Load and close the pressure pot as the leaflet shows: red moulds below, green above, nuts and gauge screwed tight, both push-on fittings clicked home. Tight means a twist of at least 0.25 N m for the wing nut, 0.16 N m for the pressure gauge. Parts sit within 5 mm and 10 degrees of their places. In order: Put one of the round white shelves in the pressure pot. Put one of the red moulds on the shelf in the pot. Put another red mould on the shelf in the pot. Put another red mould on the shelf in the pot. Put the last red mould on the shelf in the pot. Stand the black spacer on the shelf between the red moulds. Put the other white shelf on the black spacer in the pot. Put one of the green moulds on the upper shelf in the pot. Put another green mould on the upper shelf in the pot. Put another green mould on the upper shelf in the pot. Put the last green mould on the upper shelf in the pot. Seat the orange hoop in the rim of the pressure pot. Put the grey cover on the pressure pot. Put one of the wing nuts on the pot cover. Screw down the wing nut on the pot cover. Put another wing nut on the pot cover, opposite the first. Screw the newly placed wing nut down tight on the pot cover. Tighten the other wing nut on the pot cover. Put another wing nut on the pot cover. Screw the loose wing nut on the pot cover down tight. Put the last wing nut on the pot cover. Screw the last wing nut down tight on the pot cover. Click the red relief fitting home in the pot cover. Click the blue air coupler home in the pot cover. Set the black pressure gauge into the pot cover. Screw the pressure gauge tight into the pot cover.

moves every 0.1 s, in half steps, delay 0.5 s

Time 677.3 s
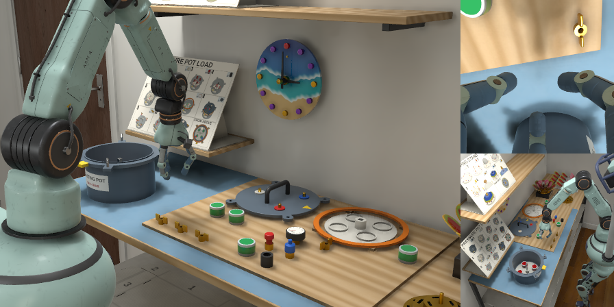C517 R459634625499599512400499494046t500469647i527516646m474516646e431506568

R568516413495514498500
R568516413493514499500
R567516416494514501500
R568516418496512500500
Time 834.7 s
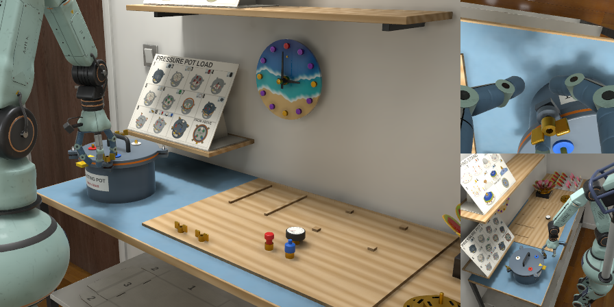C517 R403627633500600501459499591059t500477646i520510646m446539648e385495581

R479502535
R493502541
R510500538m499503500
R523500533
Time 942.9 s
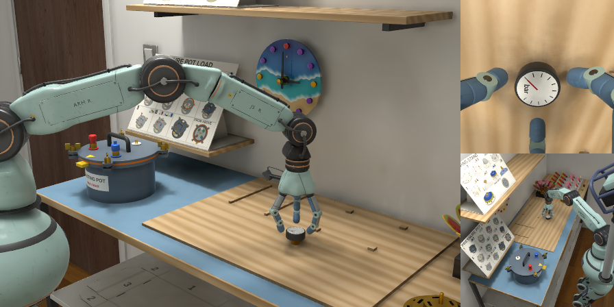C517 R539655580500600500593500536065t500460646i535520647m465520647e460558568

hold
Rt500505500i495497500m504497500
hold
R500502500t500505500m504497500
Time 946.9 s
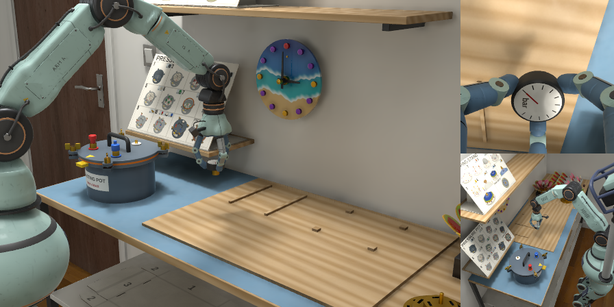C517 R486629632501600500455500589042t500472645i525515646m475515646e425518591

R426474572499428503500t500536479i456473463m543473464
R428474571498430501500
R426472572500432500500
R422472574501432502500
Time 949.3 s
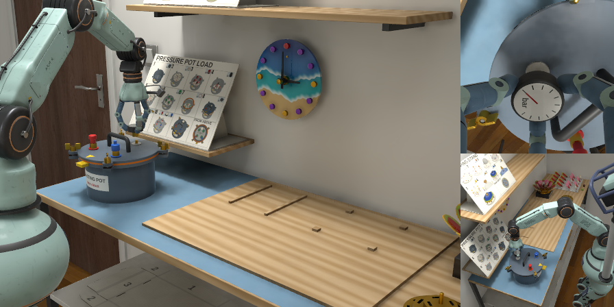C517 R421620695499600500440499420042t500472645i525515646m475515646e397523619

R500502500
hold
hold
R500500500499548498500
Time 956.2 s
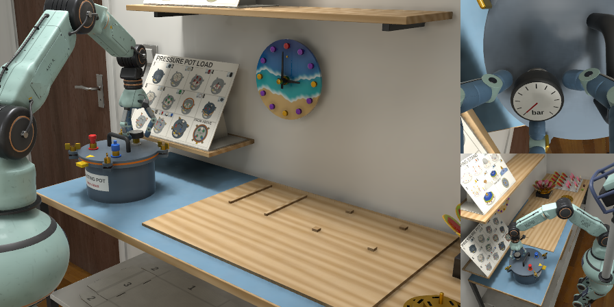C517 R421624695499600500400499497056t500465647i531518647m469518646e397524620

R498500501501576502500t500516494i482490492m516490493
R498500501501598502500t500530486i466481480m531481481
R500500500500608500500t500539478i457476468m541475469
R498500501500610500500i459476469
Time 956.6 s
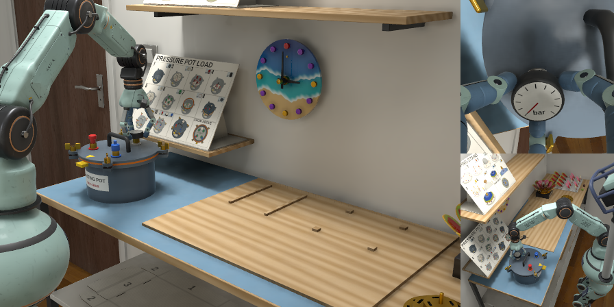C517 R421624695499600500400499505047t500469647i528515647m473516646e397524620

R498500501502610499500
R499498503502608499500
R499498503501610502500t500536480m539474470
R499498503501608502500
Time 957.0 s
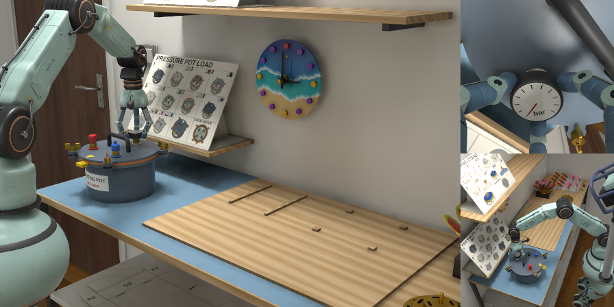C517 R421624695499600500417499555043t500470646i526514646m475516646e397524620

R499498503502608499500
R499498503502608499500
R499498503502610499500
R499498503502608499500
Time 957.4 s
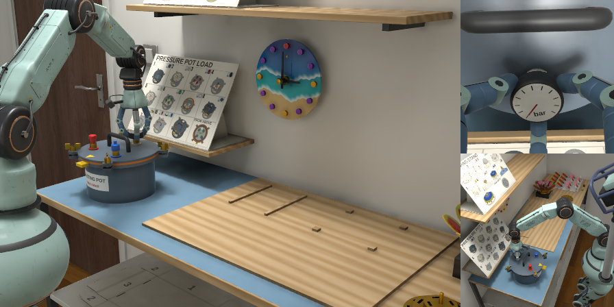C517 R421625695500600501484499599042t500471646i525514646m476516646e397524620

R499498503503608501500
R501498502503610501500
R501498502502610499500
R501498502500610500500
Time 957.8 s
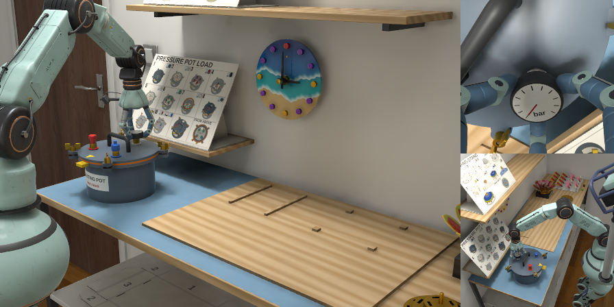C517 R421625695501600501561499579042t500471646i524515646m475515646e397524620

R501498502500608500500
R501498502502608499500
R501498502502610499500i461474469m539473469
R501498502502608499500
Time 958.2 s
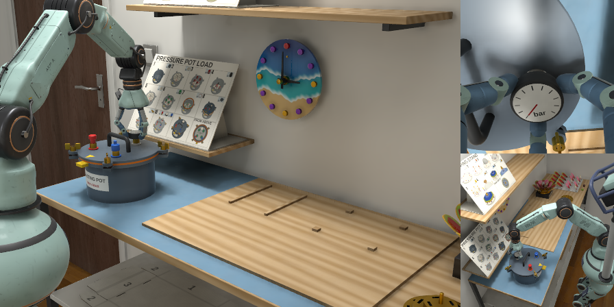C517 R421625695501600500600499510042t500471646i524515646m475515646e397524620

R501498502500608500500
R501498502500600500500
R501498502502564499500
hold
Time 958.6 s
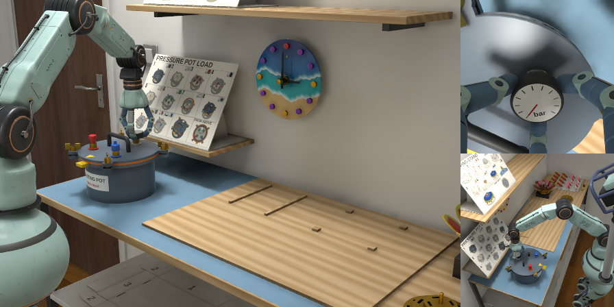C517 R421625695501600499575499434042t500471646i524515646m475516646e397525620

hold
hold
R501498502500496500500t500520492i477485488m522484488
R501498502500488500500t500499500i499500500m501500500
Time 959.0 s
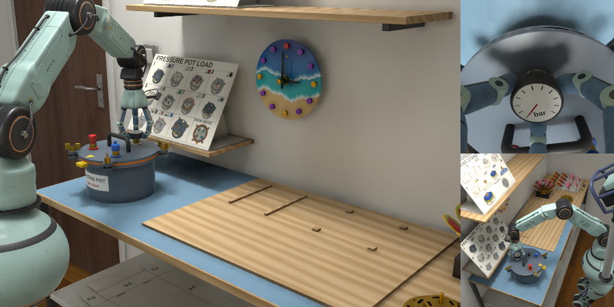C517 R421625695500600499505499400042t500471646i525514646m475516646e397525620

R501498502499470498500t500498500i502501500m499501500
R501500502499450498500t500496500i503501500m497502500
R501500502500422500500t500496500i503501500m498502500
R501500502500400500500
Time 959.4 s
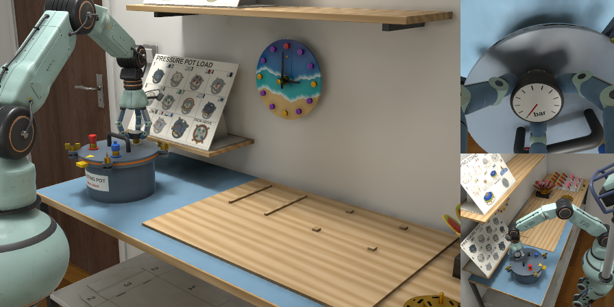C517 R421625695500600499495499400042t500471646i525514646m475516646e397525620

R500500500500392500500m499501500
R500500500500388500500i501500500
R500500500500390500500i501500500
R500500500499390498500i502501500
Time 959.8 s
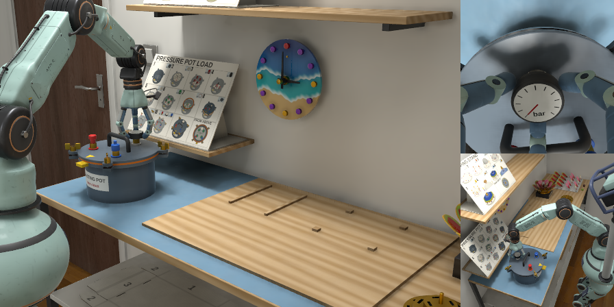C517 R421625695501600499523499403049t500468646i527516646m472517646e397525620

R498500501497390499500t500499500m499499500
R498500501498390501500
R500500500500390500500
R499500498500390500500m499500500
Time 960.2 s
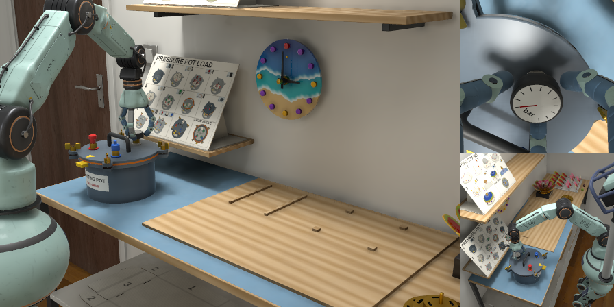C517 R422625695501600500587499450053t500465646i529517646m471519646e397525620

R499500498498390501500
R500500500498390501500
R500500500500388500500
R499500498500388500500
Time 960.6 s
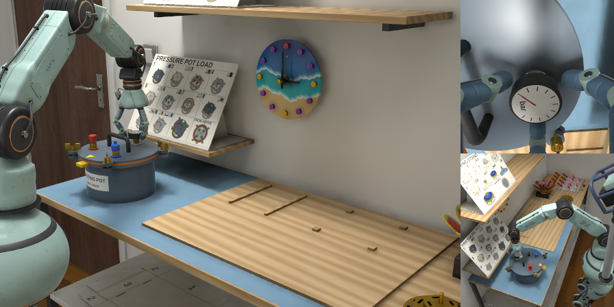C517 R421625695501600500595499531055t500465646i531518646m470518646e397525620

R499500498499390498500
R500500500499390498500
R500500500500388500500
R502500499500390500500
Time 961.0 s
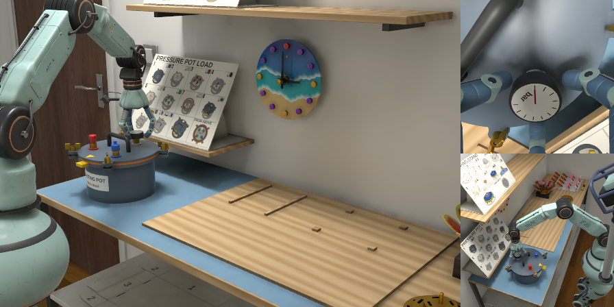C517 R421625695500600501541499591055t500464646i531518646m469518646e397524620

R502500499500392500500
R500500500497390499500
R500500500499388498500
R500500500500394500500
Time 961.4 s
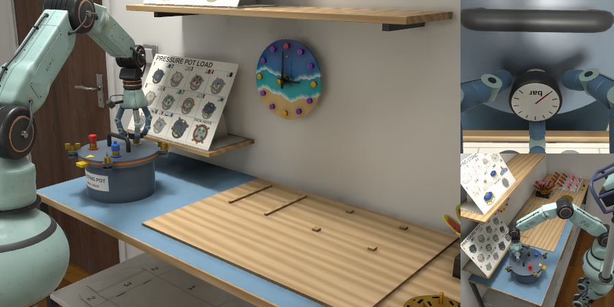C517 R421625695500600501460499592055t500464646i531518646m469518646e397524620

R502500499500436500500
R500500500500478500500
hold
hold
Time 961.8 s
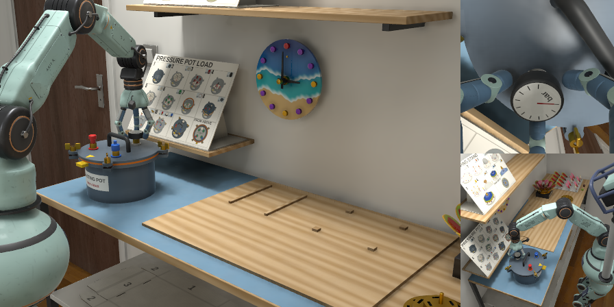C517 R421625695499600500406499533055t500464646i531518646m469518646e397524620

R500500500500504500500t500504500i496498500m504498500
R500500500500506500500
R500500500500510500500t500504500i496498500m504498500
R500500500500516500500t500504500i496498500m504498500
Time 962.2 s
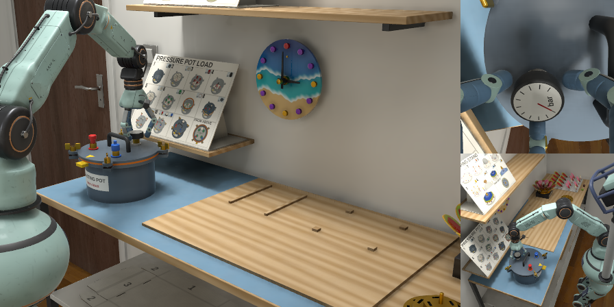C517 R421625695499600500400499494055t500464646i531518646m469518646e397524620

R500500500500530500500t500502500i496498500m504498500
R500500500500550500500t500506499i493496498m507495498
R500502500500578500500t500520492i475486488m523485488
R500502500500600500500t500532483i462478473m537477474
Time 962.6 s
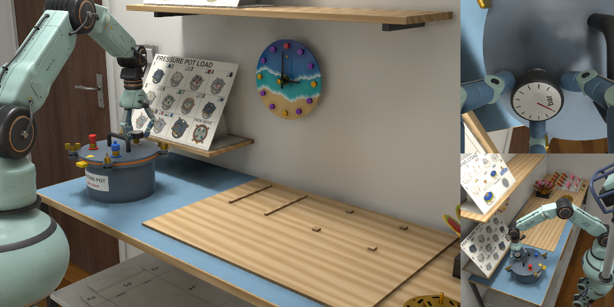C517 R421625695499600500400499497049t500468646i528516646m472516646e397524620

R498500501500606500500t500535480i458476468m541475469
R498500501500608500500i460476469
R498500501503610501500m540476470
R498498501503608501500i460476470
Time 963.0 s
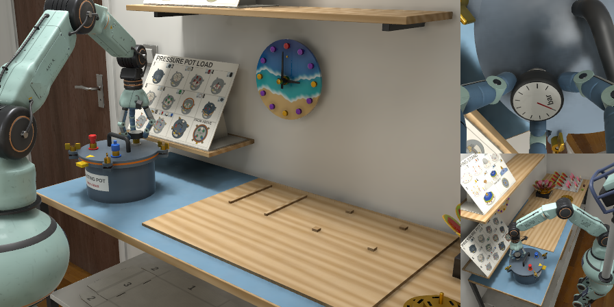C517 R421625695499600500404499527045t500469647i526515647m474516647e397524620

R499498503501610502500
R499500503500610500500
R499498503500612500500
R499498503502610499500
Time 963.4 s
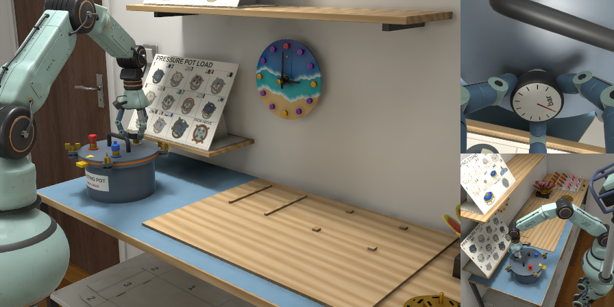C517 R421625695500600500452500588042t500471646i525515646m475515646e397524620

R499498503502608499500
R499498503503610501500
R500498504503610501500
R500498504502610499500
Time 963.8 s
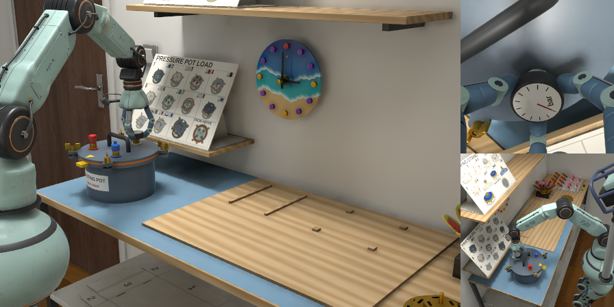C517 R421625695500600500533500594042t500471645i525515646m475515646e397524620

R500498504502610499500
R502498503502610499500
R502498503502612499500
R502498503502610499500
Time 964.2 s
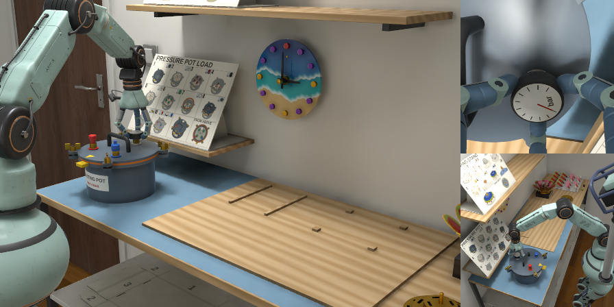C517 R421625695500600500591499541042t500471645i525515646m475515646e397524620

R502498503502608499500
R503498501502612499500
R503498501502612499500
R503498501502604499500
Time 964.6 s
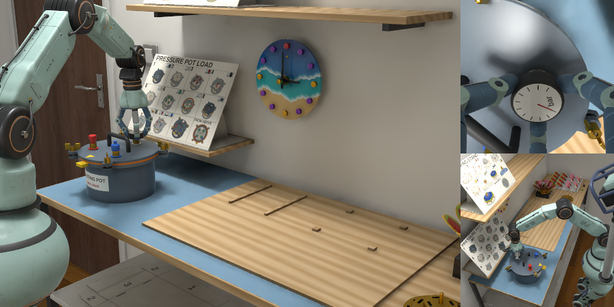C517 R421625695501600499592499460042t500472645i524515646m475516646e397525620

R503498501502564499500
R503498501500522500500t500533482m539474469
R503498501500504500500
hold
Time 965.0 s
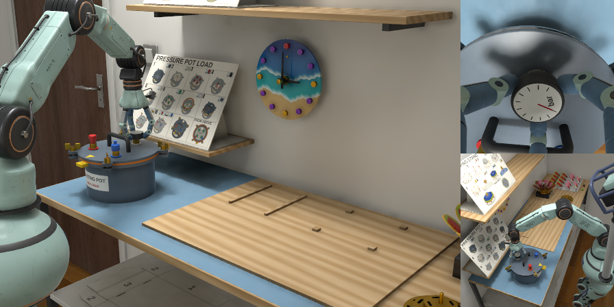C517 R421625695500600499533499406042t500472645i525515646m475516646e397525621

Rt500526488i468480480m532479480
R501498502502494499500t500509497i488492496m512492496
R501498502500488500500t500499500i501500500m499500500
R501498502499470498500t500497500i503501500m498501500
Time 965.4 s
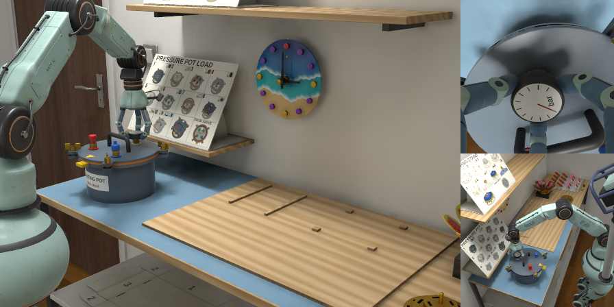C517 R421625695500600499494499400042t500472645i525515646m475516646e397525621

R501500502499448498500t500496500i503501500m498502500
R501500502500420500500
R500500500500396500500t500499500
R500500500500386500500
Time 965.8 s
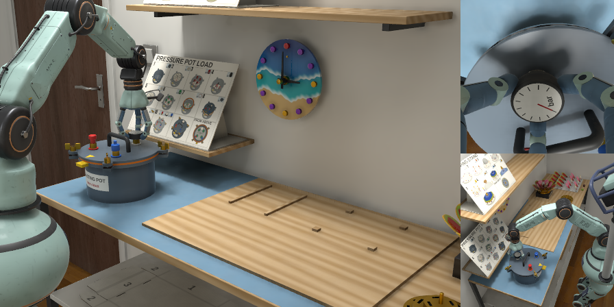C517 R421625695500600499496499400044t500471646i525516646m474516646e397525620

R500500500500382500500
R500500500500382500500
R500500500500382500500
R498500501500380500500
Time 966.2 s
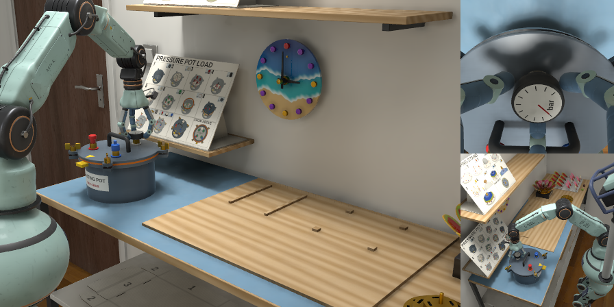C517 R422625695500600499543499410051t500467646i528517646m471517646e397525621

R498500501497382499500
R500500500497382499500
R500502500500380500500i502501500m499500500
R499500498500384500500t500499500
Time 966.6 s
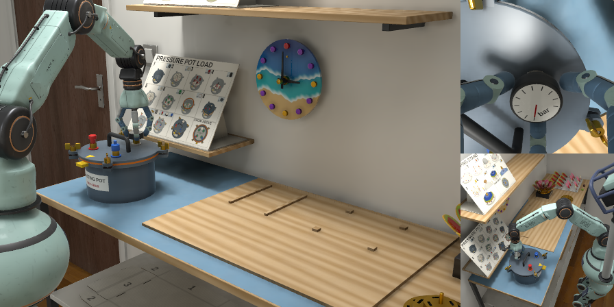C517 R421625695501600500597499476051t500467646i528517646m471518646e397525620

R499500498500382500500
R500500500498382501500
R500500500497382499500t500499500i501500500m499500500
R500500500499382498500t500499501i501500500
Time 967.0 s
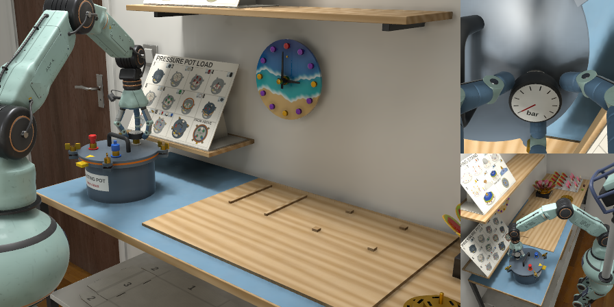C517 R421625695501600501580499560051t500467646i528517646m471518646e397524620

R499500498500380500500t500498501m499500500
R501500497500382500500i501500500m499500500
R502500499500382500500
R500500500499382498500
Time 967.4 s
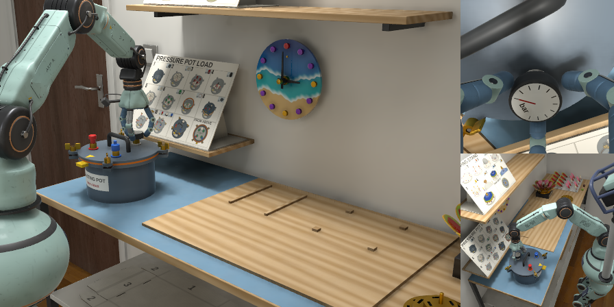C517 R421625695500600501504499600053t500466646i530518646m471518646e397524620

R500500500499382498500
R500500500498384501500
R503500501498392501500
R503500501500430500500
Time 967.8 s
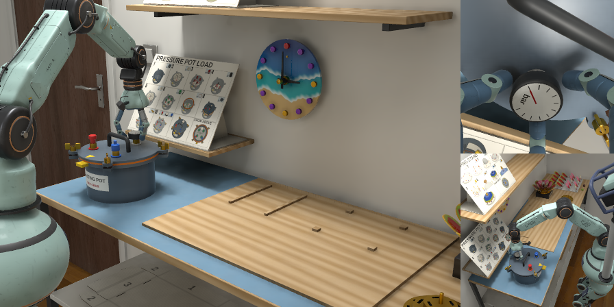C517 R421625695499600501424499565055t500464647i531518646m470518646e397524620

R500500500
R499500498500496500500
hold
hold
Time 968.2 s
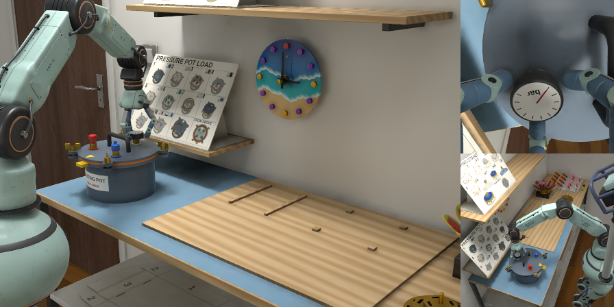C517 R421625695499600499401499484056t500464647i531518646m469518646e397525620

R500500500500504500500t500505500i496498500m504498500
R500500500500508500500
R500500500500510500500t500505500i496498500m504498500
R500500500500516500500t500505500i496498500m504498500
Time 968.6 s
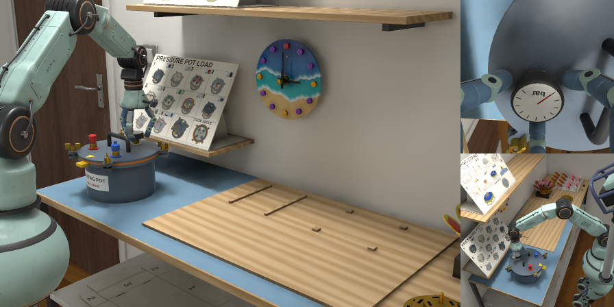C517 R421625695499600499407499463056t500464647i531518646m469518646e397525620

R500500500500530500500t500501500i496498500m499500500
R500500500500550500500t500502500i499499500m501498500
R498500501500578500500t500515494i482490492m518488492
R498500501500602500500t500529486i467481480m534479479
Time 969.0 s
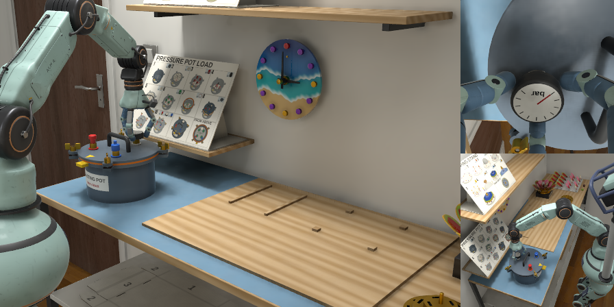C517 R421625695499600499406499467049t500468647i528516646m472516646e397525620

R498500501502614499500t500537479i458477468m542475468
R498498501502616499500m541476469
R498498501500616500500t500535480
R498498501501614502500i459477470
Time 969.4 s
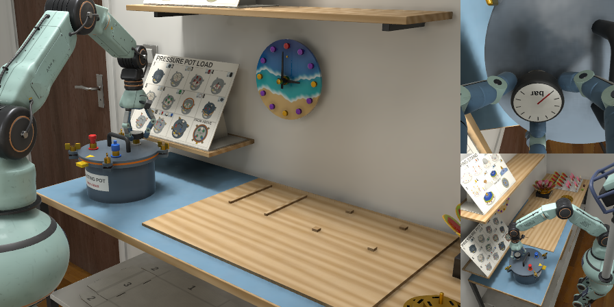C517 R421625695499600500400499496047t500469647i527515647m472516647e397525620

R498498504503616501500
R498498504502616499500
R498498504500614500500
R498498504501614502500
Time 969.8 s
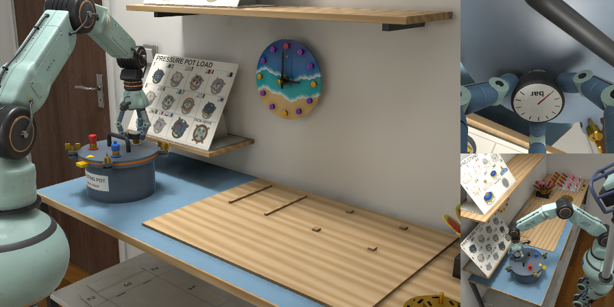C517 R421625695499600500431499572042t500472646i525514646m475515646e397524620

R500498504503616501500
R500498504502616499500
R500498504502616499500
R500498504502616499500
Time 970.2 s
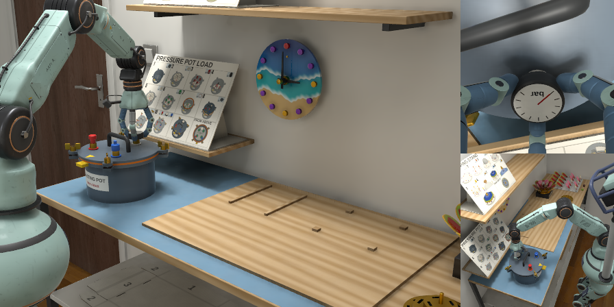C517 R421625695500600501509499600042t500472646i525514646m475515646e397524620

R502498503502614499500
R502498503502614499500
R502498503502614499500
R504498502502614499500
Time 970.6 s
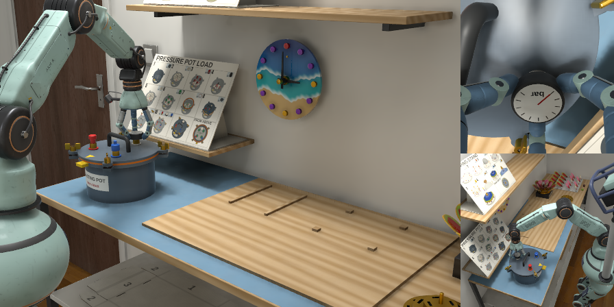C517 R421625695501600500582499558042t500472646i525515646m474515646e397524620

R504498502502616499500
R504498502502608499500
R504498502502570499500i457479469
Ri455483469m536471470
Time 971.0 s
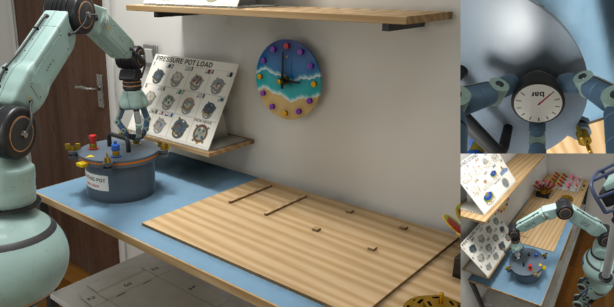C517 R421625695501600499597499476042t500472646i525515646m475515646e397525620

R505498502500506500500t500533482i453487470m533467471
hold
Ri452489469m532465471
R505498502500500500500t500526488i459488477m529472478
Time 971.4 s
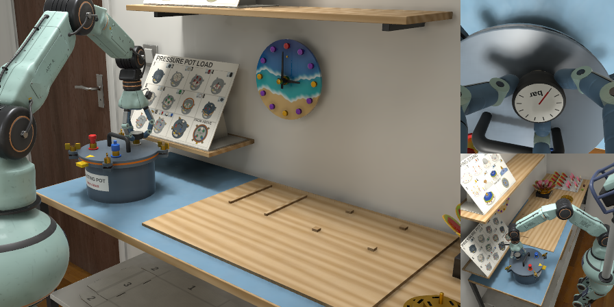C517 R421626695501600499551499414042t500473645i529509645m480521645e397525621

R505498502500490500500t500509497i486496496m510490496
R505498502500482500500t500499500i501500500m500501500
R505498502499476498500t500497500i503501500m498502500
R505496502499474498500t500496500i505501500m498503500
